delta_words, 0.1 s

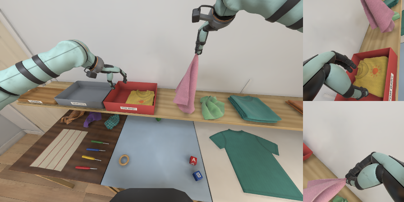R 185 111 430, 2 99 14, 11 -14 98, 0, tips 12 36 104, 18 41 105, 4 35 103. L -157 259 429, 10 99 9, -72 13 -68, 49, tips 12 -8 105, 18 -70 105, 3 -70 105. Base. Head 0 40. Camera 793, 0 65 76, 100 0 0

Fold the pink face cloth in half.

R right 0t505524486i497480489m500495497 L right 0 open 1t500500500i500500500m500500500 B500500500 E500500
